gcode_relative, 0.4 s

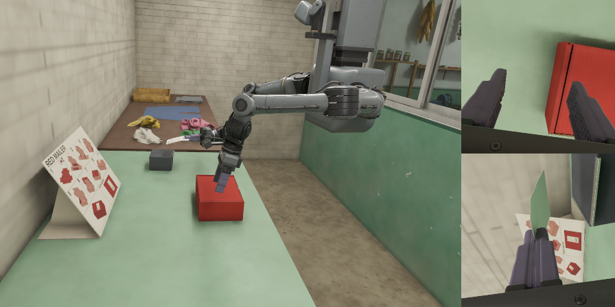R 617 -319 157, 100 9 -4, -4 1 -100, 0. L 608 274 173, 25 -5 -97, -16 -99 1, 68. Base. Camera 896 1274 643, -29 -90 -32, -96 28 7

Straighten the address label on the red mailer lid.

T1 G91 G1 X-19.3 Y80.7 Z0.2 A0.0 B0.0 C0.0 S0.0
T2 G91 G1 X1.9 Y-10.9 Z-4.8 A0.5 B2.4 C0.0 S60.9
